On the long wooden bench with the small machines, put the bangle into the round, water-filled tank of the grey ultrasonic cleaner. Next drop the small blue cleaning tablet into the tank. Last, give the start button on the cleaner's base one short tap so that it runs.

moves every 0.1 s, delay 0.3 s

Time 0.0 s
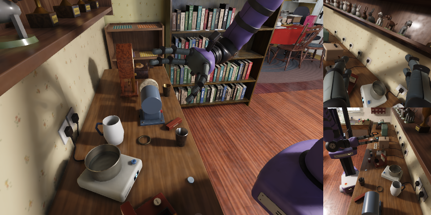C534 R506544352426507434438457565126t518426647i518574647m482574647r482426647e585472357

hold
R498504502500501499500t500506500i500494500m500494500r500506500
R496511506499503497500t500512500i500489500m500489500r500511500
R492521511499505493500t500511500i500489500m500489500r500511500
R487531517499507490500t500509499i500490499m500490499r500510499
R484537520498509489500t500506500i500489500m500489500r500511500
R484541522498510488500t500505500i500489500m500489500r500511500
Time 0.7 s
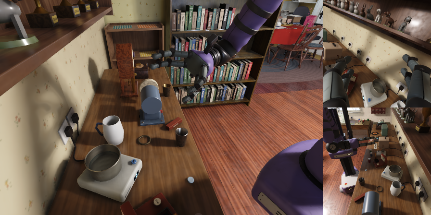C534 R505547354424509436438460568114t518435647i518565647m482565647r482435647e584473358

R484541523499511487500t500505500i500488500m500488500r500512500
R483541522498511487500t500507500i500490500m500490500r500510500
R483541522498510487500t500508500i500496500m500496500r500504500
R483542523499510487500t500508500i500497500m500497500r500503500
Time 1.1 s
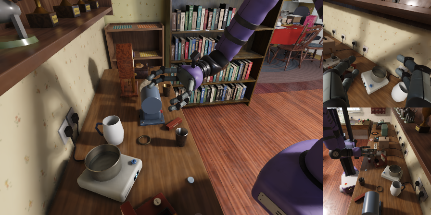C534 R497567365418523448443474578090t518444647i518550647m482550647r482450647e577481366

R483541522499511487500t500499500i500495500m500495500r500505500
R482541522498511487500t500507500i500481498m500481498r500519498
R483541522498510488500t500502500i500499500m500499500r500501500
R484542522498510490500t500507500i500496500m500496500r500504500
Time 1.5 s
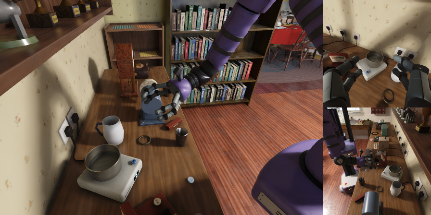C534 R490584374417536458450485586076t518453647i518545647m482545647r482455647e572488371

R485544520498508493500t500501500i500509501m500509501r500491501e480531511
R487546519497507497500i500506500m500506500r500494500e482538515
R490545517497505501500t500499500
R494544514497503505500
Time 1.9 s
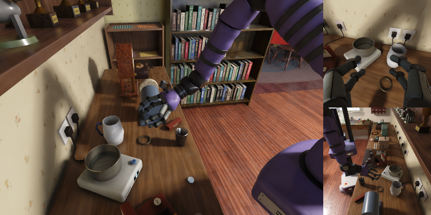C534 R482605385418549469463497593065t518457647i518538647m482538647r482462647e561502377

R496536510497502507500
R497525506498501506500
R499513503499500504500
R500505501
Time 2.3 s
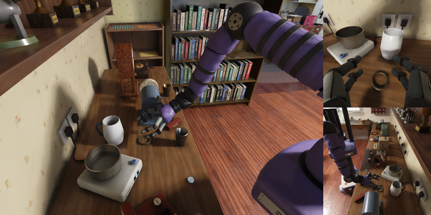C534 R478623391415544470467500595071t518456647i518544647m482544647r482457647e558517384

hold
hold
hold
R500501500
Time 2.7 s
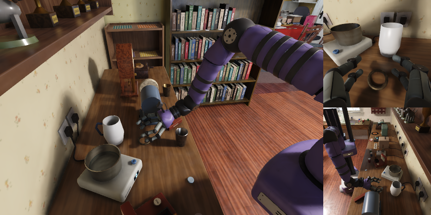C534 R478628392413539470467500595071t518456647i518544647m482544647r482456647e558528388

R499508500
R499515500
R499517499
R499516498t500503500i500497500m500497500r500503500
R500513496i500495500m500495500r500505500
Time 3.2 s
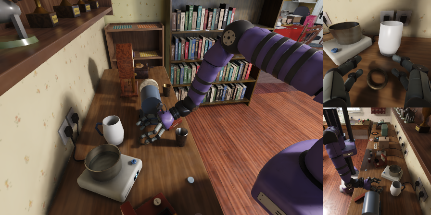C534 R477631393413539470468500595071t518456647i518544647m482544647r482456647e558531389

R501510500t500507499i500490499m500490499r500510499
R502505503t500501500i500498500m500498500r500502500
R502504503i500502500m500500501r500501500
R502504502m500502500
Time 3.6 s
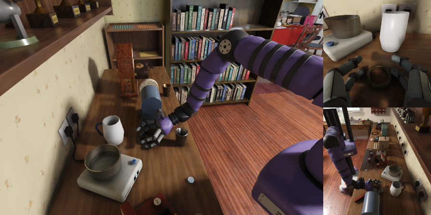C534 R477637391413539470467500594065t518459647i518540647m482541647r482459647e557536389

Rm500503500r500501500
Rt500503500i500497500m500497500r500503500
R501503500t500505500i500495500m500495500r500505500
R501502500t500505500
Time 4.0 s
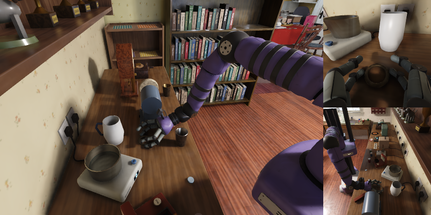C534 R477637392413538470468500595064t518460647i518540646m482538647r482459647e557537389

R501501500t500505500i500495500m500495500
Rt500505500i500495500m500495500r500505500
Rt500505500i500495500m500495500r500505500
Rt500506500i500495500m500495500r500505500
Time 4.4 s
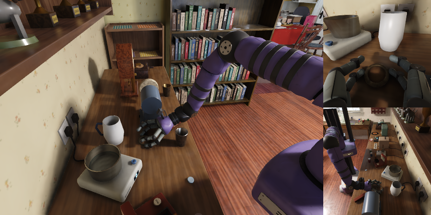C534 R477637392413539470468500595055t518464647i518536646m482537647r482460647e557537389

Rt500506500i500495500m500499500r500500499
Rt500506500i500495500m500500499r500499500
Rt500506500i500495500
R501501499t500506500i500495500
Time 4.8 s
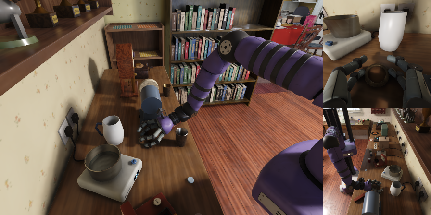C534 R477637392413539470467500595041t518472647i518530647m482536647r482462647e557536389

Rt500506499i500495500
Rt500506500i500495500m500500501
Rt500505500i500495500
R500501500t500505500i500495500
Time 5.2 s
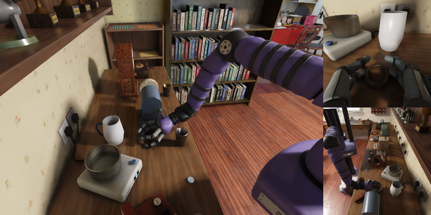C534 R477637392413539470467500595030t518479647i518525647m482536646r482462646e557536389

Rt500505500i500495500
Rt500505500i500495500
Rt500505500i500495500
R500502499500500500500t500505500i500495500
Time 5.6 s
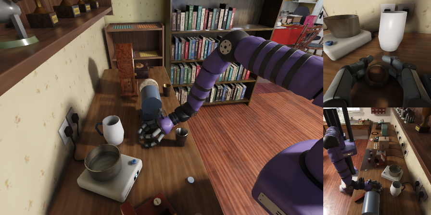C534 R477637392413539470468500595017t518485647i518519647m482536647r482461647e557536389

Rt500505500i500495500
Rt500505500i500495500
Ri500495500
Ri500495500
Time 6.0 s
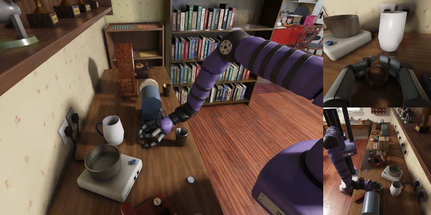C534 R477637392413539470468500595005t518492647i518513647m482536647r482461647e557536389

Ri500495500
Rt500503498i500496498m500496499r500504499
Rt500504498i500495497m500494499r500506500
hold
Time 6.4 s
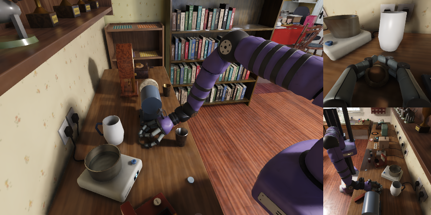C534 R477637392413539470468500595000t518495647i518509647m482536647r482461647e557536389

Rt500504499r500506500
R500501500
hold
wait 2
Rt500503498
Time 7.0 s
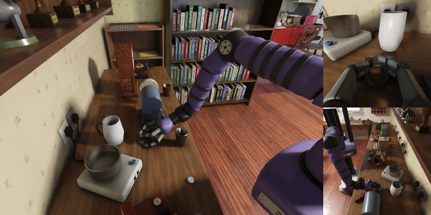C534 R477637392413539470468500595000t518496646i518509647m482535646r482462647e557536389

Ri500496498
R500500500t500502498
R500496500
R500488500500500499500
R500478499501500497500
R498470497502500494500e495462486
R494461493503500492500m500499500e493452478
R491456488503500492500t500499501i500498501m500498501r500503501e495449474
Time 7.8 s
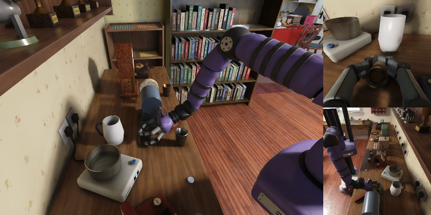C534 R477633392413540470468500595000t518496646i518508646m482531646r482466646e557534389

R489459484503500493500i500497501m500496501r500505501
R488466484502500494500r500505500
R490476487501500496500m500495500r500506500
R494486492501500497500i500497499m500495500r500506500
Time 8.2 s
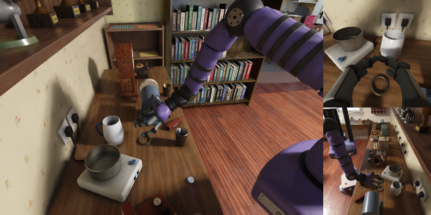C534 R474616389418551472468500595000t518495646i518509647m482529646r482468647e555514380

R498494496t500502500m500495500r500506500
Ri500497499m500495500r500506500
Rm500495500r500506500
Rt500502499m500495500r500506500
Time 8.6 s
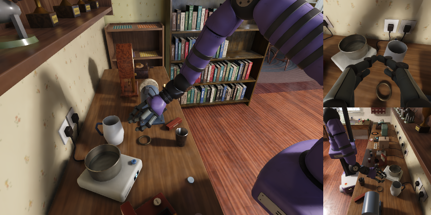C534 R471607384422556474468500595000t518494647i518507648m482524647r482475647e554503372

R501501501500500501500t500492499i500507499m500494500r500507500
R503505504499500502500t500486499i500512499m500501500r500499500
R506509507498500504500t500482499i500517499m500508499r500492499
R507511508498499504500t500482500i500519500m500514500r500485500
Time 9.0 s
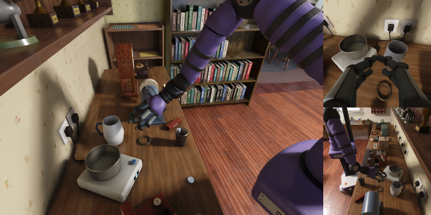C534 R471607384421556474468500595000t518494648i518507648m482518647r482482647e554502372

R507511508499499504500t500482500i500519500m500517500r500482500
R506511508499500505500t500482500i500519500m500519500r500481500
R506512508498500505500t500486500i500515500m500515500r500485500
R506512508498500505500i500510500m500510500
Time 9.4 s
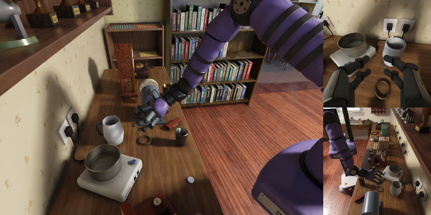C534 R473611387419551472467500595037t518473647i518526647m482526646r482474647e556507376

R505512506499500504500
R505513505499500504500
R504513504499500504500
R503512503499500504500
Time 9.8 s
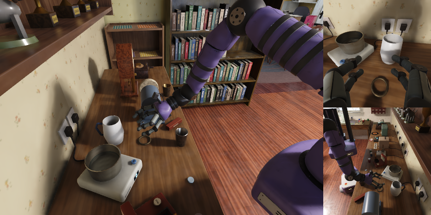C534 R476617390415544471467500595070t518456647i518543647m482543647r482457647e558514382

R503511502499500504500
R502512501499500503500
R501512501498500503500
R501512500498500503500
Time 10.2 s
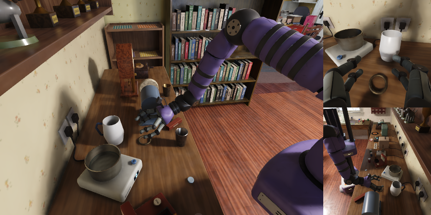C534 R477622392413539470467500594071t518456647i518544647m482544647r482456647e559522386

R501512500499500504500
R501512500499500503500
R500510500499500502500
R500504500e498506500
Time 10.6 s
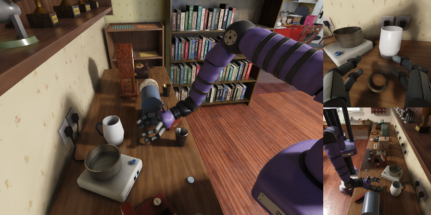C534 R478627392411534469467500594071t518456647i518544647m482544647r482456647e560529389

Re497502499
hold
hold
R500505500
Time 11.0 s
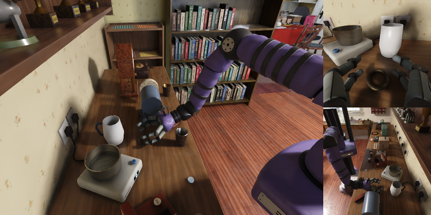C534 R478631392410531468467500594071t518456647i518544647m482544647r482456647e560535390

R500510500
R500512500
R500511499t500502500i500497500m500497500r500502500
R500509499t500505500i500495500m500495500r500505500
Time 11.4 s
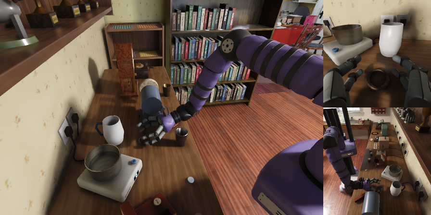C534 R478632392410531469467500594071t518456647i518544647m482544647r482456647e559536390

R500506500
R500504500t500505500i500495500m500495500r500505500
Rt500505500i500495500m500495500r500505500
Rt500505500i500495500
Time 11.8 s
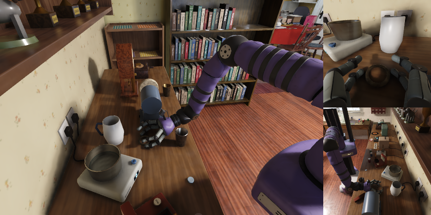C534 R478637392410531468467500594065t518459647i518541647m482541647r482459647e559540391

R501502500500500500500t500505500i500495500m500495500r500505500
Rt500505500i500495500m500495500r500505500
Rt500506500i500495500m500495500
Rt500506500i500495500m500495500r500505500
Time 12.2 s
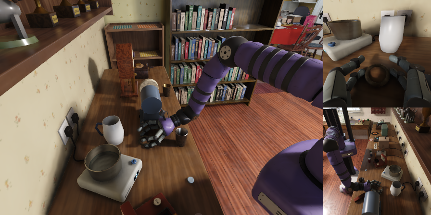C534 R478637392410531469467500594054t518465647i518535647m482539647r482461647e559541391

Rt500506500i500494500m500499500r500501500
Rt500506500i500494500
Rt500506500i500494500
Rt500506500i500494500
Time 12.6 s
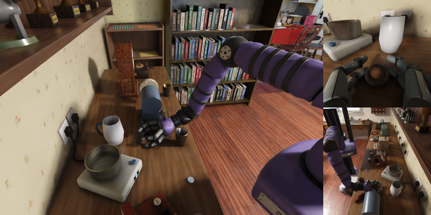C534 R478637392410530468467500594041t518472647i518530647m482537647r482462647e559541391

Rt500506500i500494500
Rt500506500i500494500
Rt500506500i500494500
Rt500506500i500494500
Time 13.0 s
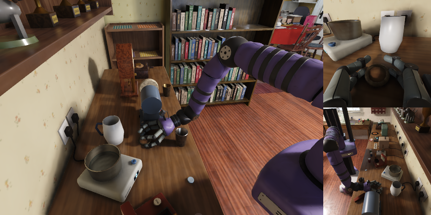C534 R478637392410530468467500594025t518481647i518522647m482537647r482462647e559541391

Rt500506500i500494500
Rt500506500i500494500
Rt500506500i500494500
Rt500506500i500494500
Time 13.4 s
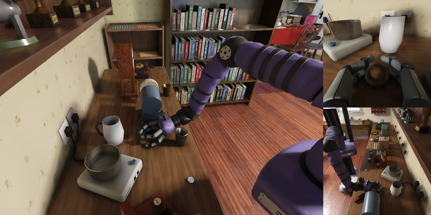C534 R478637392410530468467500594010t518488647i518515647m482537647r482462647e559541391

Ri500494500
Rt500501499i500498499r500502499
Rt500504498i500494497m500493499r500507499
Rt500507496i500489494m500488498r500513498
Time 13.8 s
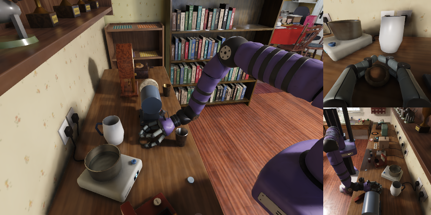C534 R478637392410530468467500594000t518494647i518509647m482537647r482462647e559541391

Rt500506497i500491496m500489498r500511498
Rt500503498i500496498m500495499r500505499
Rt500502499
hold
Rt500502499i500497499
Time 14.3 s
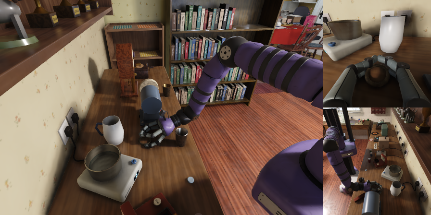C534 R478637392410530469467500594000t518495646i518508646m482536646r482463646e559541391

hold
hold
Ri500496498
hold
hold
hold
Ri500497499
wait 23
R501499500
R501495500
R500491500500500499500
R500488499501500498500
R499481499502500497500i500496498m500498500r500502500
R499475499502500495500t500503499m500498500r500502500
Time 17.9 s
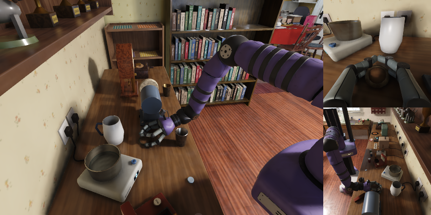C534 R478636392410531469467500594000t518495646i518508646m482534646r482465646e559540391

R499476500501500495500t500500501i500497501m500497501r500504501
R499482500501500497500m500496501
R500491500501500498500i500497500m500496501r500504501
Rm500495500r500505500
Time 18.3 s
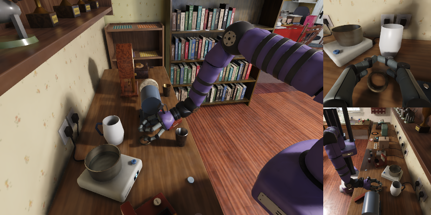C534 R477627392412537470467500594000t518495646i518508646m482531646r482469646e559530389

R500499500t500502499m500495500r500505500
Ri500497499m500495500r500505500
Rm500495500r500505500
Rt500502499m500495500r500505500
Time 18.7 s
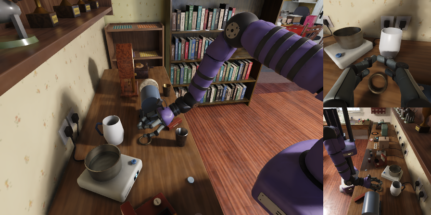C534 R477624392413539470467500594000t518493647i518507647m482525647r482474647e559524387

Rm500496500r500505500
Rt500494502i500505502m500504502r500497502
Rt500476506i500526506m500521505r500479505
Rt500450505i500546504m500542503r500458503
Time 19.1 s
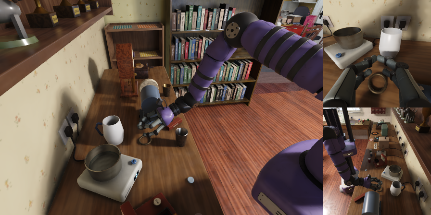C534 R477624392413539470467500594000t518494647i518507647m482520647r482479647e559524387

Rt500445499i500552499m500545498r500455498
Rt500462495i500538496
Rt500478493i500527493m500518495r500482495
Rt500489496
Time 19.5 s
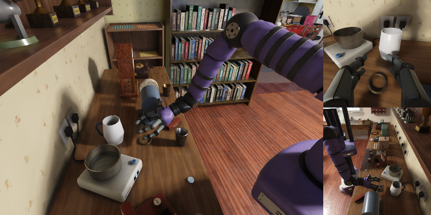C534 R477624392413539470467500594065t518458654i518538653m482548652r482452652e559524387

Ri500508497
hold
Rm500501500r500499500
Rt500504500i500497500m500497500r500502500
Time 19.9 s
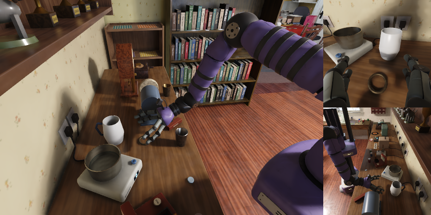C534 R477624392413539470467500594126t518426647i518572647m482573647r482427647e559524387

R500498499501500497500t500510500i500491500m500491500r500508500
R500496498502500494500t500513500i500488500m500488500r500512500
R499494497503500492500t500511500i500488500m500488500r500511500
R498493497504500490500t500508500i500488500m500488500r500511500
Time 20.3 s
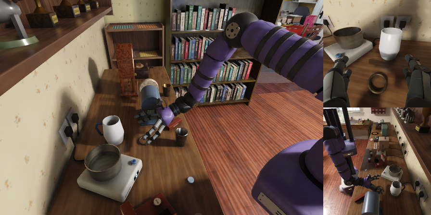C534 R477623392414541470467500594124t518429647i518570647m482569647r482430647e559523386

R499492496504500489500t500506500i500488500m500488500r500511500
R499492496504500489500t500505500i500488500m500488500r500511500e489478480
R499493497504500489500t500506500i500488498m500488498r500511500e489480479
R498494496503500489500t500507500i500488493m500488493r500512495
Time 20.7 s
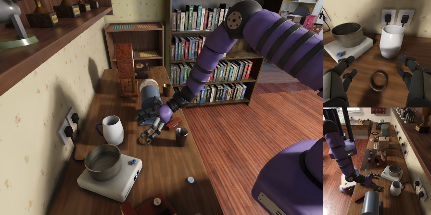C534 R477621391419552472467500594099t518441647i518556647m482556647r482443647e556516382

R499495496503500489500t500508500i500487487m500487487r500512491
R500496498504500489500t500509498i500488486m500488486r500512485
R500499498504500489500t500509495i500489491m500490491r500511488
R501501498504500489500t500509491i500490496m500490496r500511493
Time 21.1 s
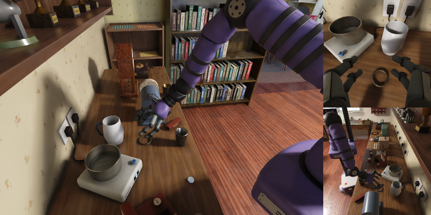C534 R477619389429566475467500595074t518449647i518540642m482540642r482458644e552508374

R502503498504500489500t500510488i500491499m500491499r500510498
R503504498504500489500t500512489m500494500r500511500
R503506498504500489500t500510493i500495500m500495500r500505500
R503508499504500489500t500508497i500495500m500495500r500506500
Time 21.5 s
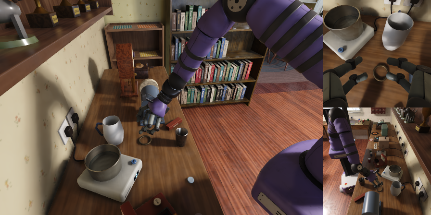C534 R478619389443580480467500595045t518463638i518525631m482525631r482474631e546503364

R503509499504500489500t500507499
R503509499504500489500t500506500
R503508498504500489500t500505500
R504509498504500489500t500504500
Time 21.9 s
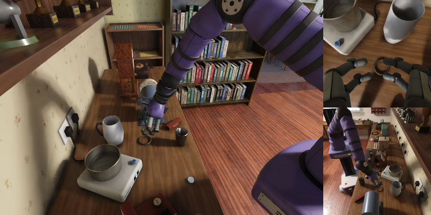C534 R480623388457589485467500595027t518475631i518519631m482519631r482481631e540503356

R504509499504501489500t500500499i500498499m500498499r500502499
R503508499504501489500t500502498i500495497m500495497r500505497
R503508499504500489500t500501500i500499500m500499500r500500499
R503509499504500489500t500503501i500501501m500501501r500498501
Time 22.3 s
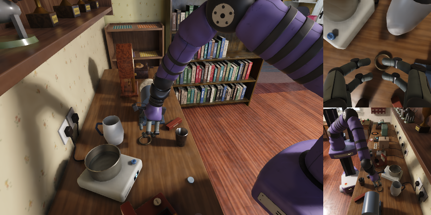C534 R481627388471595490468500595021t518480631i518518631m482518631r482483631e534506349

R504510499504500489500
R503509498504500490500t500501500
R503507499503500491500i500501500m500501500
R503506499502500493500
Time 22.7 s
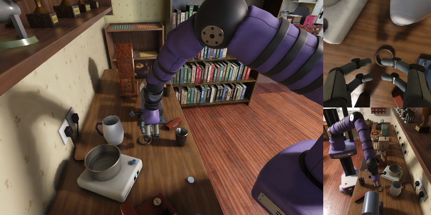C534 R483631388487599495468500595018t518482631i518516630m482516630r482483630e527512341

R501503500502500496500
hold
hold
R501500500
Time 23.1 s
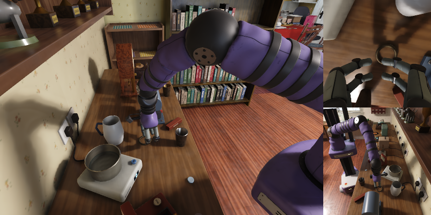C534 R485634387499600500468500595018t518483631i518517631m482517631r482483631e523518335

R501501500
R501505500
R502511500
R502515501
R502516501e496512502
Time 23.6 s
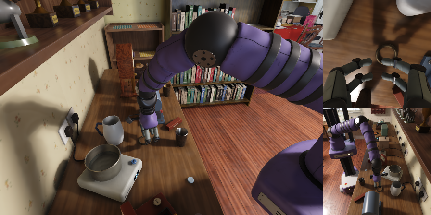C534 R485634387500600500468500595019t518483630i518517631m482517631r482483631e522519335

R502513500e497510501
R501509499e498507501
R500507500
R500506500
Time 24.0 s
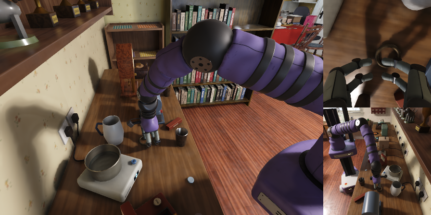C534 R486640388500600500468500595019t518483630i518517631m482517631r482483631e521523336

R500504500
R500501500
hold
Rt500502500i500498500m500498500r500502500
